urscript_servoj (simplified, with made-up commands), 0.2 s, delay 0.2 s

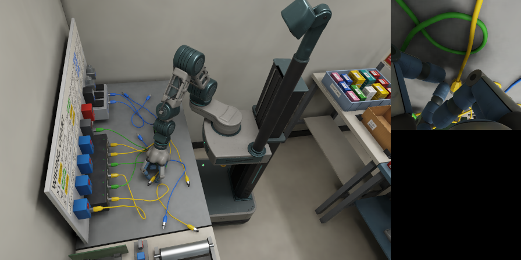R joints 39 -87 24 130 -7 2 -59, 428 224 830, 19 39 -90, -36 88 30, 43, tips 0 -31 128, -24 0 98, 0 30 157, -28 0 155. Torso joints 570. Base. Camera 414 835 1916, -15 -62 -77, -99 12 10
servoj([0.6780, -1.5243, 0.4144, 2.2711, -0.1152, 0.0270, -1.0299])
rq_move(187)
set_thumb([0.000, -0.031, 0.128])
set_index([-0.024, 0.000, 0.098])
set_middle([0.000, 0.030, 0.157])
set_ring([-0.028, 0.000, 0.155])
set_torso([0.570])
set_base([0.000, 0.000, 0.0000])

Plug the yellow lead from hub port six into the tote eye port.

servoj([0.6627, -1.5460, 0.4040, 2.2860, -0.0743, 0.0199, -0.9387])
set_index([-0.023, 0.000, 0.098])
set_ring([-0.030, 0.000, 0.157])
set_base([0.000, 0.000, -0.0004])
